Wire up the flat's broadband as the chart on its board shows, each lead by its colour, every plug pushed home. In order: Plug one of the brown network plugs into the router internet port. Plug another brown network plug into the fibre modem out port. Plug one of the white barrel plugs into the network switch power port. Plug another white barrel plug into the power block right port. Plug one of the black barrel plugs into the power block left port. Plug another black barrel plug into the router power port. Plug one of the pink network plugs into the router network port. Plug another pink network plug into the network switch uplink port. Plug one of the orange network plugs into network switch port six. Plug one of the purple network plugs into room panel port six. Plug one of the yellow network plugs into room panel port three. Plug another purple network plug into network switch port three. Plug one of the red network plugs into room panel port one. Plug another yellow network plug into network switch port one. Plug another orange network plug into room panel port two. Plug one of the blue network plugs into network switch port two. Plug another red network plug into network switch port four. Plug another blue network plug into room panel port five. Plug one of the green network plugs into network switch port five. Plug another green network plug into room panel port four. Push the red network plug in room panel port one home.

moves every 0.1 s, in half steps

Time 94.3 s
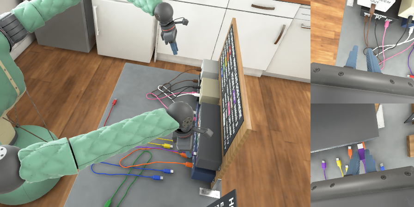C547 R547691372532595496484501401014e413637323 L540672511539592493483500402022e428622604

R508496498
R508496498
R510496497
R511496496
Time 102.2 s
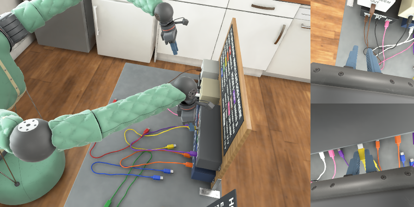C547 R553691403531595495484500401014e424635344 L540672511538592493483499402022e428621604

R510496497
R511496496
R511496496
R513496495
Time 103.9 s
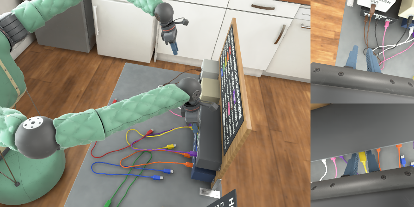C547 R557691402530595495484500401022e426636347 L540672511538592493483499402022e428621604

R484468504500498496500
R475448512499494494500
R462452535499488485500
R452474563498482480500
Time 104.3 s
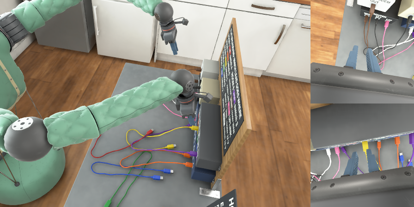C547 R551683407538592496490500401022e423632342 L540672511539592493483499402022e428621604

R449496578498478476500
R454508582500476475500
R459530571501476477500
R466552555501478477500e499534485
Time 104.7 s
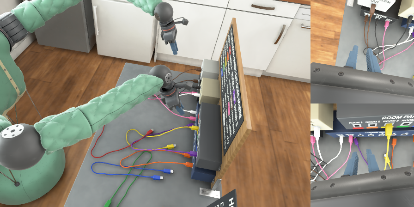C547 R542687423553585503506500400022e419632336 L540672511539592493483499402022e428622604

R483572532503478476500e498550480
R501582513504478477500e502566483
R517578506505480479500e508570493
R526558506504484482500
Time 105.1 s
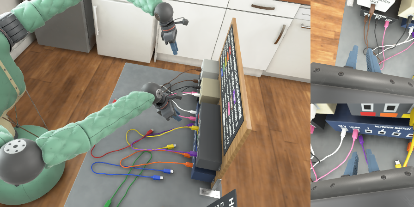C547 R543702426563576512519500402022e418641331 L540672511539592493483500402022e428621604

R520528503503490489500
hold
hold
hold
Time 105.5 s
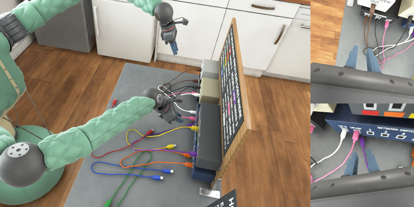C547 R545706427566573516523500403022e419645331 L540672511539592493483499402022e428621604

hold
hold
R513512502
R526526506
R540542510
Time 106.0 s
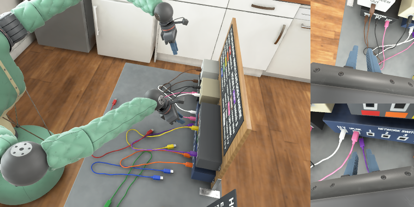C547 R548709427566573516523500403022e420647333 L540672511539592493483500402022e428621604

R542546511
R539544508
R532534508
R523522504
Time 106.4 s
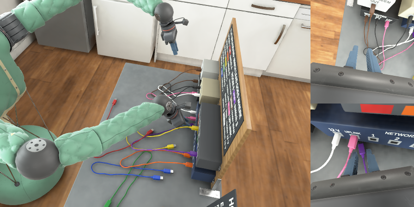C547 R557718429566573516523500403022e424653340 L540672511538592493483499402022e428621604

R514514504
R505506502
hold
hold
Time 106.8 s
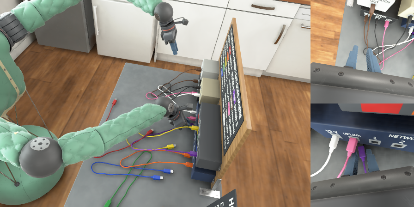C547 R559720430566573516524500403021e425655342 L540672511539592493483500402022e428621604

R499500498500502500478
hold
hold
hold
hold
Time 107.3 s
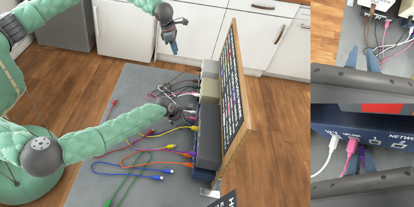C547 R559720430566573516523500403014e426655343 L540672511538592493483499402022e428621604

hold
R495498498
R477494492500502500500
R456486483500506500500
R450466471500518500500
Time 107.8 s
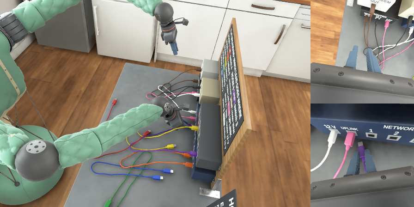C547 R555720428567573514521500402014e424653339 L540672511538592493483499402022e428621604

R455450461500528500500
R468446447500536500500
R479460436500538500500
R491478425500538500500
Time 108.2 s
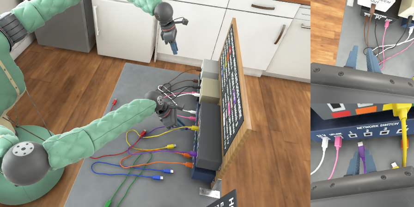C547 R548711419569573499498500400014e420647333 L540672511539592493483499402022e428621604

R498494421500534500500
R505506431498520501500
R511508449498508501500
R507504471
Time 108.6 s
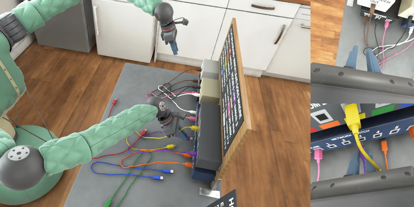C547 R550711405567573488483500402014e418647330 L540672511538592493483500402022e428621604

R501500490
hold
hold
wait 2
R499496498502500499500
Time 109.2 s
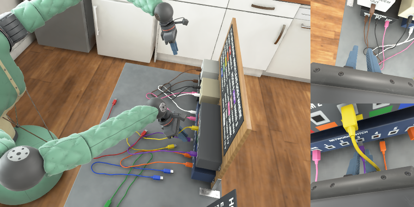C547 R550712404567573488482500402014e418647329 L540672511539592493483499402022e428621604

R501496497503500496500
R505496497503500496500
R507496496
R510494497
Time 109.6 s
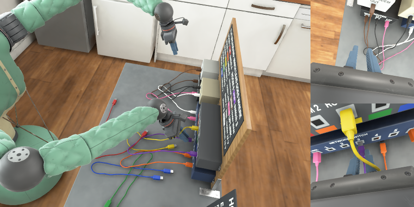C547 R552712403568572489482501402014e418648329 L540672511539592493483500402022e428621604

R510496497
R510496497
R511496496
R513496495
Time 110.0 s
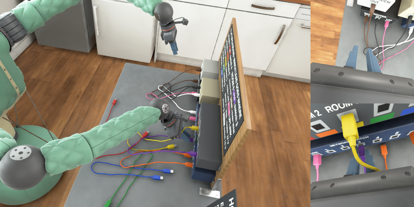C547 R553712403568573489482501402014e419648330 L540672511539592493483499402022e428621604

R515496494501500497500
R517496493
R518496492
R517496493
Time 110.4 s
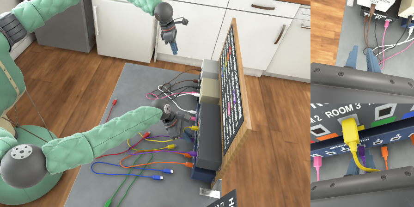C547 R554712403567574489482501402014e419648331 L540672511539592493483500402022e428621604

hold
hold
R509496495
R503498496499500494510
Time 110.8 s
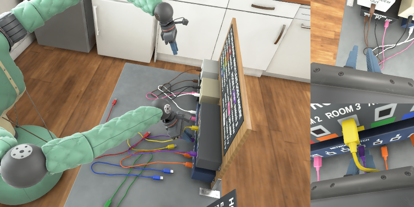C547 R554712403567573489482501402014e420648332 L540672511538592493483499402022e428621603

R501498497499500494508
R501496497
hold
R492490498
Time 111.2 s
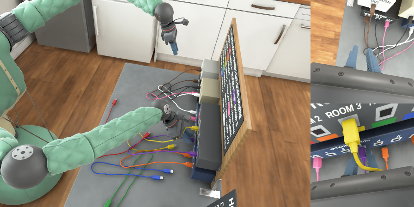C547 R555712403568572489482501402022e419648331 L540672511538592493483499401022e428621604

R473470501501496502500
R453448505501490506500
R436430508502482512500
R426424511501474518500
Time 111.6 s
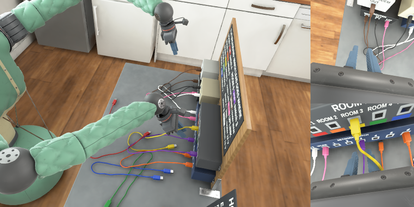C547 R545702404565576495491501400022e415643325 L540672511539592493483499402022e428621604

R424420512500470521500
R421426514501468522500
R413452516501470522500
R404478516498470522500
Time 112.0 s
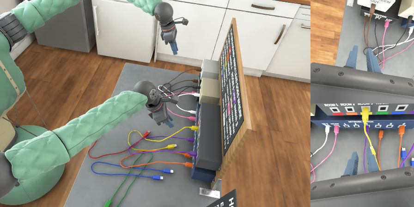C547 R529690407553584507512501401022e408635317 L540672511539592493483499402022e428621604

R399508519496468523500e479500475
R399526519494468522500
R403540519494470522500
R414548518494470522500
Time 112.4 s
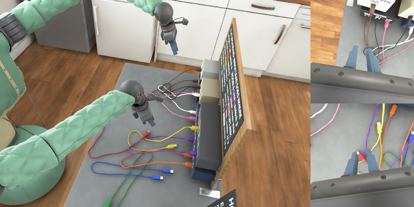C547 R511694411540591513531500405022e403634311 L540672511539592493483499402022e428622604

R441560512494472519500
R471562505494478515500
R489544501496486509500
R496516500
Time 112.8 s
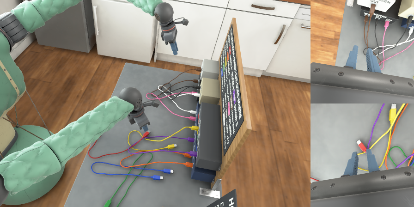C547 R504706412528595515546500411022e404640311 L540672511538592493483499402022e428622604

hold
hold
hold
hold
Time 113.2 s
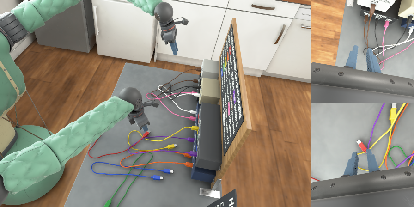C547 R503706412528595515546500411022e404640311 L540672511539592493483499402022e428622604

R500514496502492499503
R502532495501482497500
R506546499503474496500
R510546506503472496500e516540512
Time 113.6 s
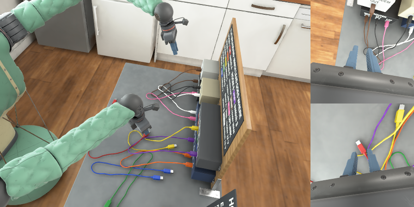C547 R505713412527594519558500418025e404644310 L540672511539592493483500402022e428622604

R509544509503478496500
R508532510501486497500
R504524507
R504514503500498500500
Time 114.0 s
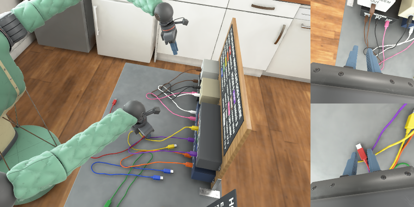C547 R506720414526594522565500424025e405649311 L540672511538592493483499402022e428621604

R500506500
hold
R498498501500500500475
hold
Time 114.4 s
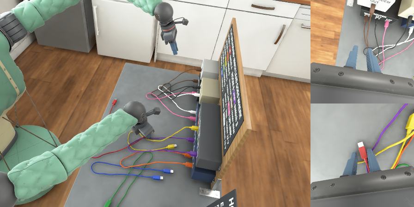C547 R507721414526594522565500424025e406650311 L540672511539592493483500402022e428621604

hold
hold
hold
hold
R496474500502502499500
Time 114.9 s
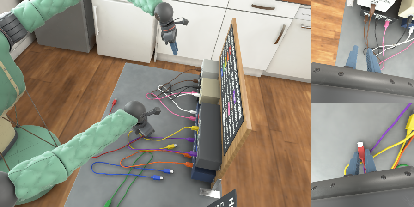C547 R507721414526594522565500424014e406650311 L540672511539592493483499402022e428621604

R497450499502504499500
R497426499500514500500
R496422497498524501500
R499414498500530500500e506454515
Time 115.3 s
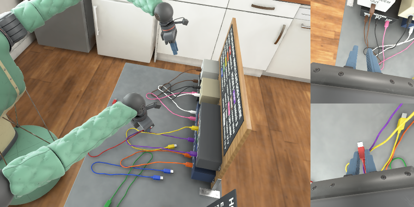C547 R506709414528594520557500418014e405644311 L540672511539592493483500402022e428621604

R502416499500532500500e508454518
R514422504500532500500e515460528
R529432507500530500500e527468540
R551454511500530500500e539484554
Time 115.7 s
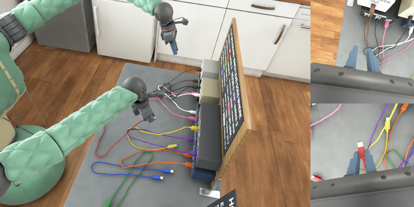C547 R509695415531594514540500408014e406633315 L540672511539592493483500402022e428622604

R568472515500530500500e548492567
R575488520500530500500e553498576
R575490520499530498500
R574490519499532498500
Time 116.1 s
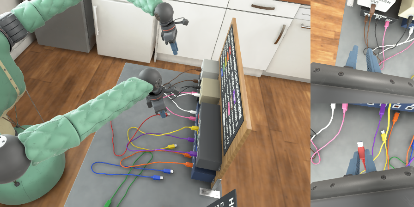C547 R523690418532594507520501402014e415630328 L540672511538592493483499402022e428621604

R573490517501530497500
R573492517501530497500
R575494516499530498500
R577494515500530500500
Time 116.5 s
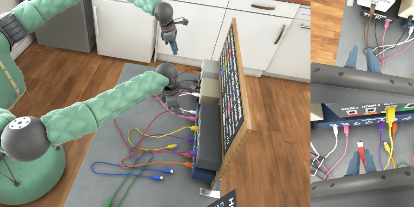C547 R539689422534594500498501400014e423630344 L540672511539592493483500402022e428621604

R574496510500524500500
R562502500499514498500
R547504495
R524504494
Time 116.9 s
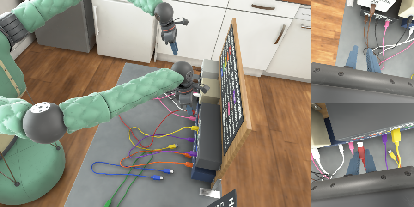C547 R553690424533594494483500401014e429633357 L540672511538592493483499402022e428621604

hold
hold
hold
hold
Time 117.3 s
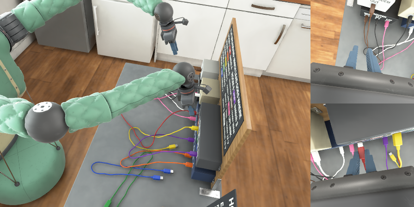C547 R555690424534594494484500401014e429633358 L540672511539592493483500402022e428621604

hold
R496496497500502496500
R495498498499500487500
R493498499497500481500
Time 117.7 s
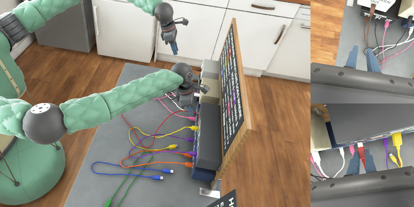C547 R555691424539592494483500401014e429633356 L540672511538592493483499402022e428621604

R491500500497500479500
R493498499498500483500
R498498496
R504496500
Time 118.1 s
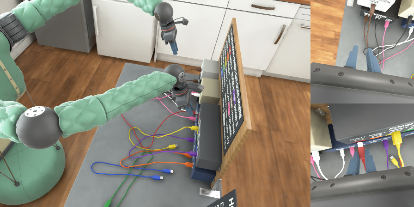C547 R555691424547588492483500401014e427631352 L540672511539592493483500402022e428621604

R506498499499500498500
R508496498
R509496495
R510496497
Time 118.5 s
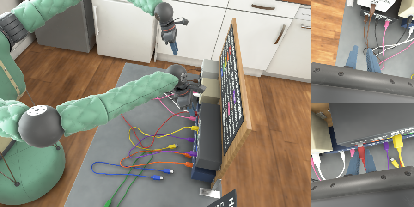C547 R557691424547588492483500401014e427632353 L540672511539592493483499402022e428621604

R510496497
R511496496
R513496495
R515496494
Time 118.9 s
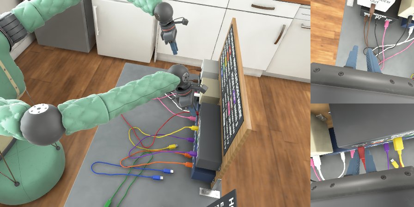C547 R558691423546588492483500401014e428633355 L540672511539592493483500402022e428621604

R517496493
R515496494
hold
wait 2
R505496497
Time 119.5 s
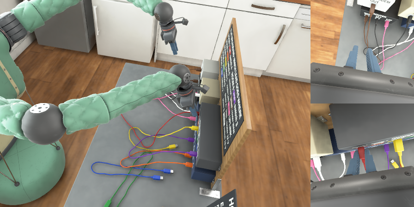C547 R559691423546588492483500401014e429633356 L540672511539592493483500402022e428621603

R501496497500500496510
R501496497500500496508
hold
R501496497
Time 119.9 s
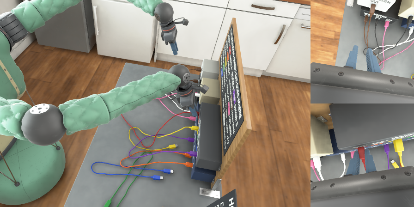C547 R559691423547588492483500401014e428633355 L540672511538592493483499402022e428621604

hold
hold
hold
hold
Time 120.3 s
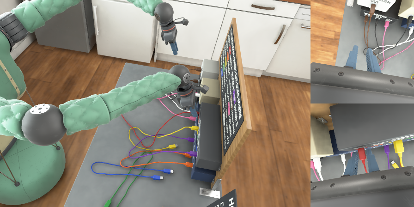C547 R559691423547588492483500401022e428633355 L540672511538592493483499402022e428621604

R492492498
R476470497501496497500
R454450491500492496500
R431458470500486491500
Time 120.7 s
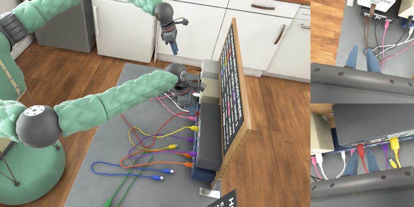C547 R555686422549587493486500401022e425629350 L540672511538592493483499402022e428621604

R417488448500480488500e451492399
R410512431500476488500
R411518430500476488500
R415524433500476488500
